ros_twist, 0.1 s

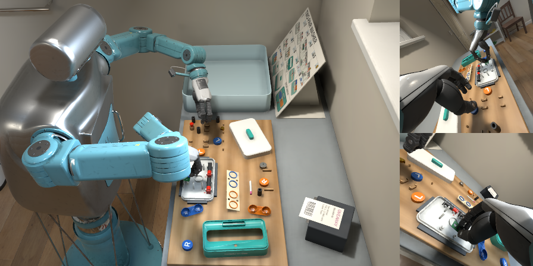R 384 -17 85, -1 -1 -100, 99 -11 -1, 8, tips 15 34 124, 24 56 125, 6 58 125. L 422 196 131, 0 -25 -97, -42 88 -23, 30, tips 15 -24 124, 23 -69 125, 6 -69 125. Base. Camera 513 -891 1067, -7 73 -68, 100 5 -5

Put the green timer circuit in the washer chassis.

right_twist: {linear: {x: -0.003, y: 0.025, z: -0.074}, angular: {x: -0.01, y: -0.02, z: 0.18}}
right_gripper: {position: 0.000}
right_thumb: {thumb_x: 0.000, thumb_y: 0.000, thumb_z: 0.000}
right_index: {index_x: 0.000, index_y: 0.000, index_z: 0.000}
right_middle: {middle_x: 0.000, middle_y: 0.000, middle_z: 0.000}
left_twist: {linear: {x: 0.000, y: 0.000, z: 0.000}, angular: {x: 0.00, y: 0.00, z: 0.00}}
left_gripper: {position: 0.030}
left_thumb: {thumb_x: 0.000, thumb_y: 0.000, thumb_z: 0.000}
left_index: {index_x: 0.000, index_y: 0.000, index_z: 0.000}
left_middle: {middle_x: 0.000, middle_y: 0.000, middle_z: 0.000}
cmd_vel: {linear: {x: 0.000, y: 0.000}, angular: {z: 0.00}}
